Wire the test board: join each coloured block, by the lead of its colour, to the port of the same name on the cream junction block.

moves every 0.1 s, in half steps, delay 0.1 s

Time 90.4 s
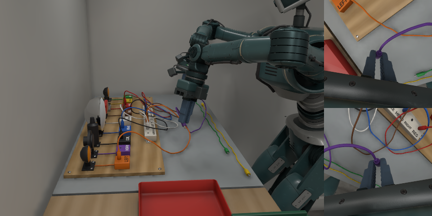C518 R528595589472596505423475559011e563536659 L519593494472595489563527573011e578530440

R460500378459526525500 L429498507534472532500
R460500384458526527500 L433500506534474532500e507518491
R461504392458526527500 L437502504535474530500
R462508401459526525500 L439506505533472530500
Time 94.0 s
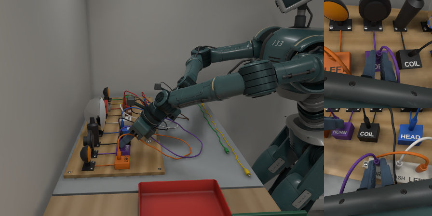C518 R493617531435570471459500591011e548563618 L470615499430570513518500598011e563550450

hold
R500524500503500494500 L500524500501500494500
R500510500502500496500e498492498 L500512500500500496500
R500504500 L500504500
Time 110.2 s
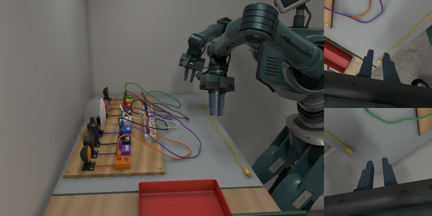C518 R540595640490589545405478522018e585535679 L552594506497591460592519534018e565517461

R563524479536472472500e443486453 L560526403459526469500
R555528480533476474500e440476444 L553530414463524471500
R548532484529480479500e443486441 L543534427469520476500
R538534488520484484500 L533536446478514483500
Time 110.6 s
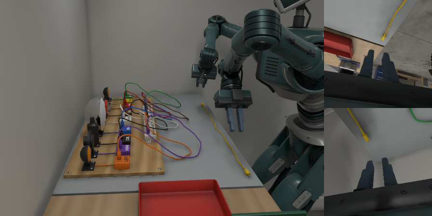C518 R553601635494575566400494498018e573531669 L564600485504577436599505513018e566520456

R521534492509492491500 L520534468489508493500
R511526495502498496500 L510524485496502498500
hold
hold
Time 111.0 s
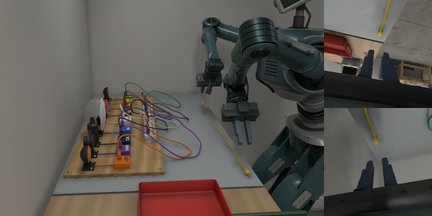C518 R558607634495570571400500492018e566534662 L568606479505571430600500507018e564525456

R500500500 L500500500500500500500
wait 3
R500502500
hold
hold
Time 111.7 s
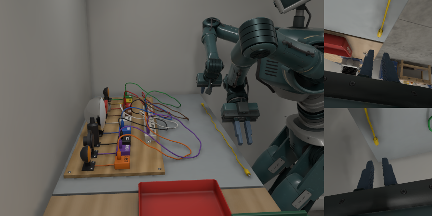C518 R558607634495571570400500492018e566534662 L568606479505571430600500508018e564525456

hold
R498514514 L501516488
R496530530 L501532474500502500500
R498544536 L502544466
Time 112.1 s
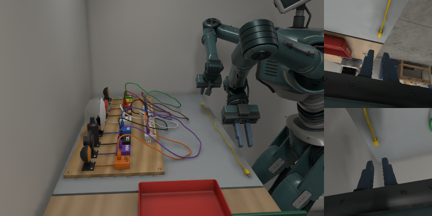C518 R558610636495571571400500493018e567534663 L568609477505571430600500507018e564526455

R498550534 L502550466
R497550528 L501550474e502544480
R498548520 L502548482e500546484
R499538512 L501540490e499540490
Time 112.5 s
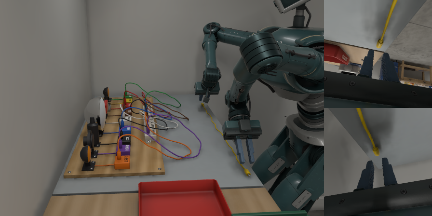C518 R557620643495571571400500493018e569540667 L569620470505571430600500507018e565534450

R499530506 L500530496e499530494
R500520502 L500520498e501524494
R500512500 L500512500e503520494
R500506500 L500506500
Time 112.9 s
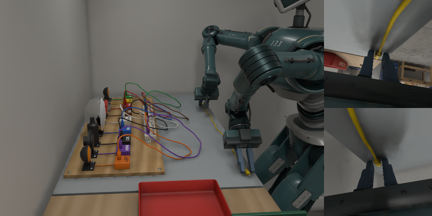C518 R557626644495571571400500492018e568544666 L569625469505571429600500507018e565541449

hold
hold
R500504500 L500504500
R500502500498500500481 L500504500502500500482
hold
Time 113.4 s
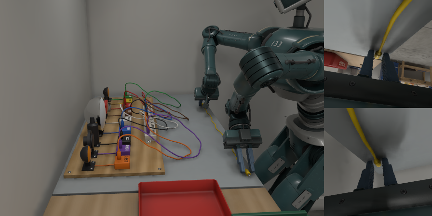C518 R557626644495570571400500492018e568544666 L569625469505570429600500507018e565542448

R500502500 L498502500
hold
R500498500 L498500500
R498480498 L496482503
R495458495498502502500 L494460513502500500500
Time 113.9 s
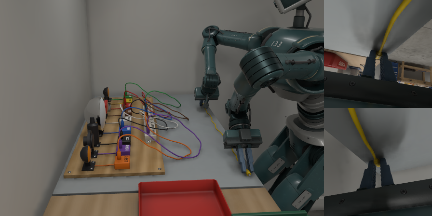C518 R557626644495571570400500492011e568544666 L569625469505571429600500507011e566542448

R483436492491508507500 L488440533507494505500
R469424492480516514500 L476428549514488514500
R456430495470522518500e557462541 L466432566524480521500
R450444498465526524500 L460440580533474526500
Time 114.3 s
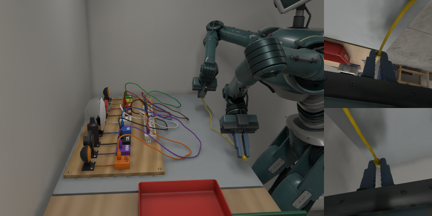C518 R553613642495576565400494499011e574537671 L566613476504575434599505511012e568535447

R444454499463528526500 L453450589537474529500
R437460500463528526500 L448458596537474529500
R429466501463526526500 L443466604537472529500e482476532
R425472503461526525500 L441472608537472531500e477478540
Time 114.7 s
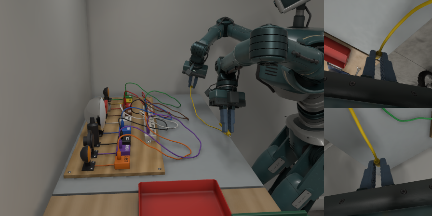C518 R541602642491590542405479524011e586534679 L556601496497590457592519534012e568528449

R423476505461528525500 L438476611537474531500e473486543
R421480504463528526500 L436480613537474529500e470494547
R419484504463528526500 L434484615537474529500
R417488506462528528500 L431488617537474531500
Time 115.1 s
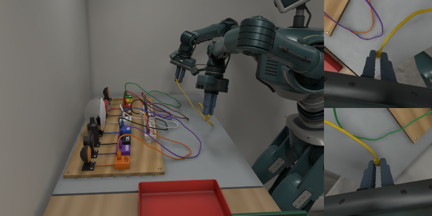C518 R523596643479596518418473550011e591536682 L542595520482597481577525558012e562525459

R417492506462526528500 L432494615537472531500
R417496504461526525500 L430496612537472531500
R419498504461528525500e496510500 L433500607537474531500e470512563
R423502505462528528500e496508500 L433502601536474533500
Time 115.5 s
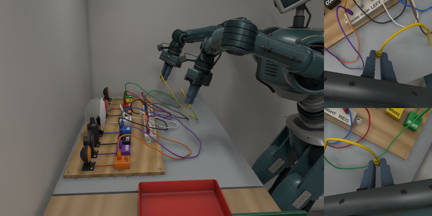C518 R505594644462592496436477574011e591539683 L527593546463593502557521579012e555526472

R427504503462528528500e494516499 L436506593536472533500
R429508501463528526500 L439508585537474531500
R429512501467524522500 L440512575531478526500
R434514500474518517500 L444514564524484521500
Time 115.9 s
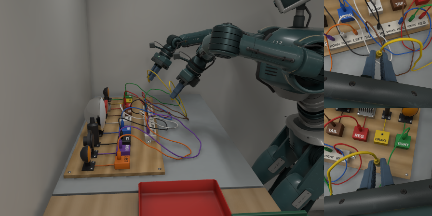C518 R488595645442579481458491590011e590542683 L514593567441579516536508593012e549531486

R448514498485510510500 L454516545512490514500
R462514497493504505500 L467516522
R480508498 L483510508502500502500
L494504501
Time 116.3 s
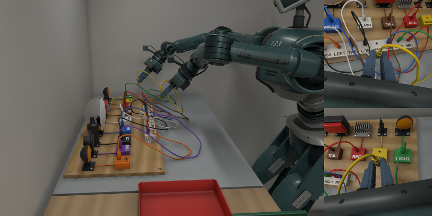C518 R476597645433571477467500594011e584546680 L504596578432571519527500596012e547538495

hold
hold
hold
hold
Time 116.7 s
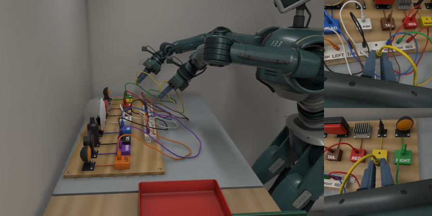C518 R475598645433571477467500594011e583546679 L503596578432570520527500596012e547538495

hold
hold
hold
hold
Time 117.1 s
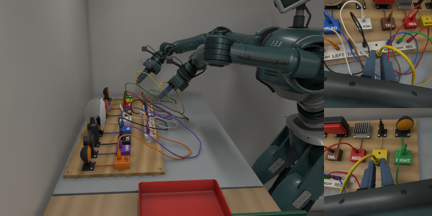C518 R475598645433571477467500594011e583546679 L503596578432571520527500596012e547538495

R479500493 L477500505
R455502486 L454502511e498504518
R446514481 L448516514e497512524
R452526484 L450528512e497520524
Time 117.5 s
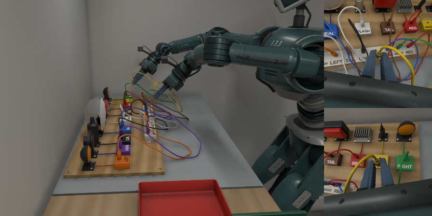C518 R469598643433571476467500594011e579546676 L496597579432571519527500596012e546539497

R463542487 L463540510
R473550491 L475548507
R485548494 L487548505
R494538497 L494540501
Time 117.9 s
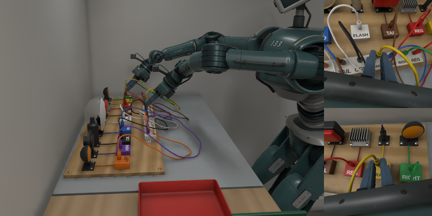C518 R461608640433571477467500594011e570551669 L489606581432571519527500596012e546545501

R500528502 L498530500
R500522500 L500522500
R500516500 L502516500
R500514500 L502512500
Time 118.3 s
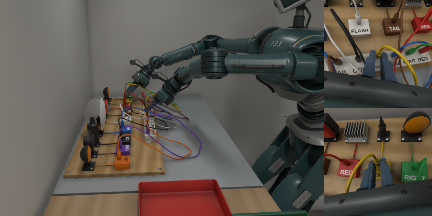C518 R461614640433571477467500594011e569555668 L488612581432570520527500596012e546550503

R500514500500500498500 L500516498498500498500
R500518500 L500522498
R500524500502500496500 L500526498498500496500
R500530500 L500534498497500494500
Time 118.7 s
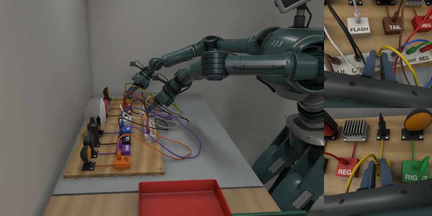C518 R461616640433570477467500594011e568556667 L488613582431570520528500596012e546551503

R498536500503500494500 L500540500497500492500
R498540500501500492500 L500540498
R500536500 L500538498
hold
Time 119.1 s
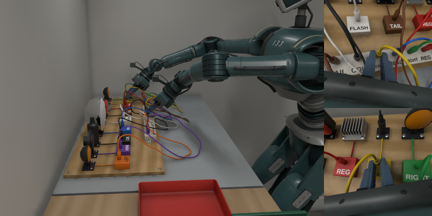C518 R461617640433571477468500595011e568557666 L488615582431570520528500596012e546552504

hold
R500522500503498494500 L500526498
R500510500500498496500 L500512498499498494500
R500504500500500498500 L500504498498498496500
R500498500500500500500 L500500498
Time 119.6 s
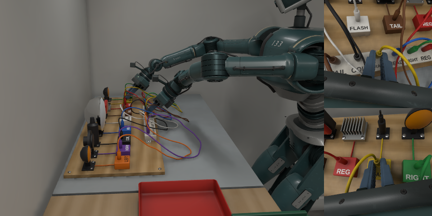C518 R461617640433571477467500594011e568557667 L488615582431570520528500596012e546552503

L500498498500500498500e498488502
L500498498500500500500e500488502
Le500496502
hold
